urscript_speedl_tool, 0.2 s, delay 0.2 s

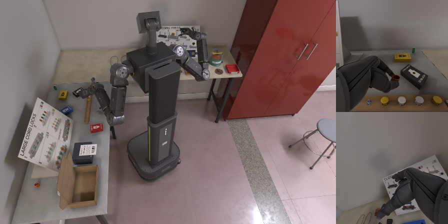R 157 943 1644, -93 32 17, 17 -1 98, 81, tips 13 -10 103, 18 89 104, 3 90 105, -11 90 102, -24 88 86. L -578 1238 1190, -30 79 54, 89 3 45, 3, tips 13 -28 104, 13 -48 106, 5 -38 53, -8 -35 47, -18 -35 43. Base. Camera 1309, 5 77 64, 100 -6 0

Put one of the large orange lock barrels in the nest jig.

speedl(in_tool([0.000, -0.001, -0.001, 0.00, 0.00, 0.00]), a=5) # right
rq_move(0) # right
set_thumb([0.000, 0.000, 0.000]) # right
set_index([0.000, 0.000, 0.000]) # right
set_middle([0.000, 0.000, 0.000]) # right
set_ring([0.000, 0.000, 0.000]) # right
set_little([0.000, 0.000, 0.000]) # right
speedl(in_tool([-0.001, 0.201, 0.022, -0.29, -0.06, 0.36]), a=5) # left
rq_move(255) # left
set_thumb([0.000, 0.000, 0.000]) # left
set_index([0.000, 0.000, 0.000]) # left
set_middle([0.000, 0.000, 0.000]) # left
set_ring([0.000, 0.000, 0.000]) # left
set_little([0.000, 0.000, 0.000]) # left
set_base([0.000, 0.000, 0.00])
